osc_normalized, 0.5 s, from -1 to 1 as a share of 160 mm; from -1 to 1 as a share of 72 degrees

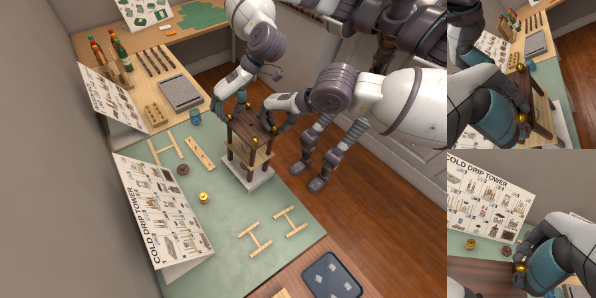R 759 -105 330, 0 1 -100, 92 -39 -1, 15, tips 22 40 153, 34 75 154, 9 76 154. L 673 31 327, 1 1 -100, -28 96 0, 15, tips 22 -41 152, 34 -76 154, 9 -76 153. Base. Camera 1063 317 861, -31 -49 -82, -81 58 -4

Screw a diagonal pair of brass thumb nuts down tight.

[-0.001, 0.003, 0.002, -0.006, 0.003, -0.574, 0.99, 0.000, 0.000, 0.000, 0.000, 0.000, 0.000, 0.000, 0.000, 0.000, 0.007, 0.000, -0.003, -0.002, -0.001, -0.574, 1.00, -0.007, 0.000, 0.001, 0.000, 0.000, 0.000, 0.000, 0.000, 0.000, 0.000, 0.000, 0.000]
